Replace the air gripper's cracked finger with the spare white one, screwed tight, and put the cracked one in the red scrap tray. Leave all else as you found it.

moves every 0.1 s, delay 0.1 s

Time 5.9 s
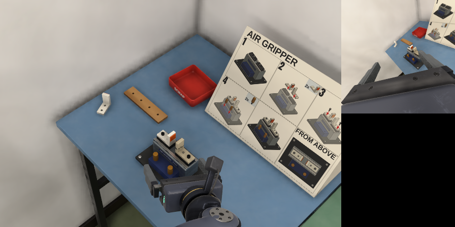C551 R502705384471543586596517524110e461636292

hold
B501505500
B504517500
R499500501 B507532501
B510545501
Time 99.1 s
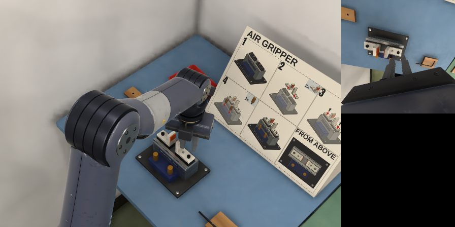C551 R512741424503600505596498472028e469641355

R487468478513480488500
R487471479513481487500
R490476483510484489500
R493483488506489492500
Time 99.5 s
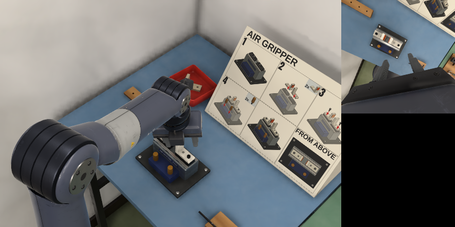C551 R506728415517595527599483499060e455635333

R497492494503494496500
hold
R501500500
hold
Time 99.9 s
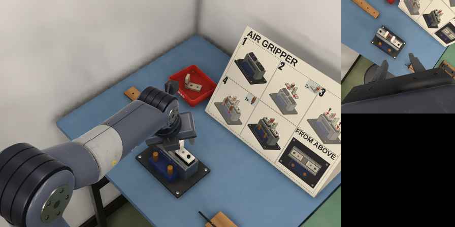C551 R505724413520593532597477506060e453635329

hold
hold
R500500500
hold
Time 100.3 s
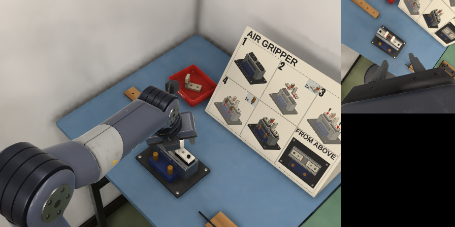C551 R505724413520593532597478505060e453635329

hold
hold
hold
hold
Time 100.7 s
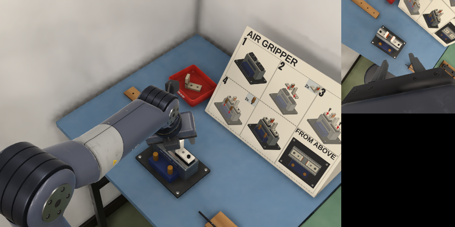C551 R505724413520593532597478505060e453635329

done
